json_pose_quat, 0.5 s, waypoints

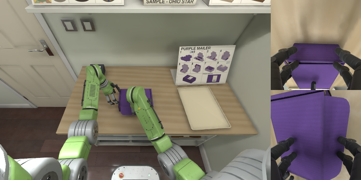R 512 -3 76, 37 0 -93, -93 -2 -37, 92, tips 19 -53 146, 18 54 146, -18 56 146, -18 -53 147. L 566 134 79, 1 -36 -93, 100 2 0, 81, tips 19 48 147, 18 -48 146, -18 -47 146, -18 49 147. Base. Head 0 53. Camera 101 1 770, 60 0 -80, 0 -100 0
{"right": {"position": [0.512, -0.003, 0.076], "rotation": [0.130, -0.700, 0.689, -0.132], "gripper": 0.092, "thumb": [0.019, -0.053, 0.146], "index": [0.018, 0.054, 0.146], "middle": [-0.018, 0.056, 0.146], "ring": [-0.018, -0.053, 0.147]}, "left": {"position": [0.566, 0.134, 0.079], "rotation": [0.130, 0.688, 0.703, -0.126], "gripper": 0.081, "thumb": [0.019, 0.048, 0.147], "index": [0.018, -0.048, 0.146], "middle": [-0.018, -0.047, 0.146], "ring": [-0.018, 0.049, 0.147]}, "base": [0.000, 0.000, 0.000], "head": [0.001, 0.923]}

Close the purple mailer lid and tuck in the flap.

{"right": {"position": [0.502, -0.004, 0.095], "rotation": [0.051, -0.711, 0.699, -0.058], "gripper": 0.090, "index": [0.018, 0.051, 0.147], "middle": [-0.018, 0.052, 0.147]}, "left": {"position": [0.566, 0.133, 0.067], "rotation": [0.125, 0.687, 0.705, -0.122], "middle": [-0.018, -0.045, 0.148], "ring": [-0.018, 0.052, 0.147]}}
